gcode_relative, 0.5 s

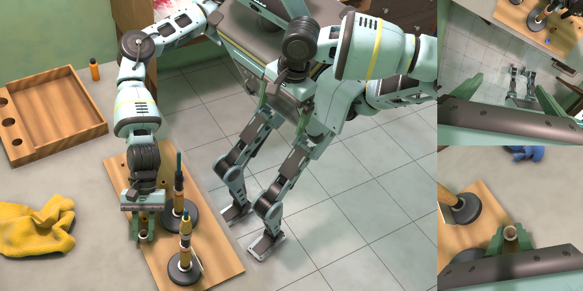R 642 109 31, 40 50 -77, 78 -63 0, 26. L 302 210 355, 1 -1 -100, -1 -100 1, 110. Base. Camera 920 620 1061, -47 -46 -75, -75 66 7

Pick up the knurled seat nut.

T1 G91 G1 X-0.8 Y-0.3 Z92.4 A0.0 B0.0 C0.0 S0.0
T2 G91 G1 X49.8 Y-8.1 Z-18.4 A-7.4 B-10.4 C-7.4 S51.7
